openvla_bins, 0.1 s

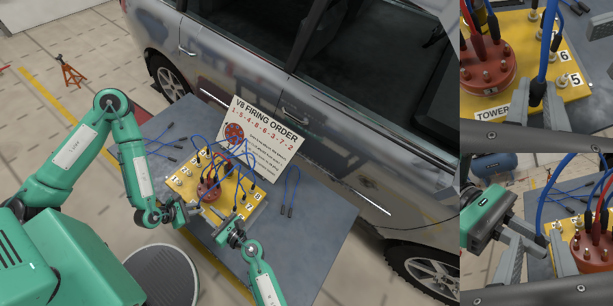R -78 223 768, -73 -46 51, 68 -56 47, 30. L -128 222 835, 68 6 73, 42 79 -45, 15. Base. Camera 1023, 6 -53 -85

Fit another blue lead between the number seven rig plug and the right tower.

140 138 123 127 131 126 70 131 123 129 127 126 123 1 128 128 128
